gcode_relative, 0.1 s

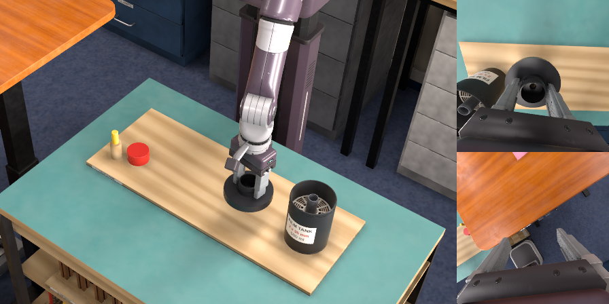R 239 -463 1184, 38 -6 -92, -37 -92 -9, 94. L 522 329 964, 1 0 -100, -15 -99 0, 54. Base. Camera 1538 908 2212, -60 -38 -70, -57 82 5

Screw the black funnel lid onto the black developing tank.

T1 G91 G1 X-0.2 Y0.4 Z0.2
T2 G91 G1 X-3.4 Y11.0 Z17.2 A0.0 B0.6 C2.5 S43.9
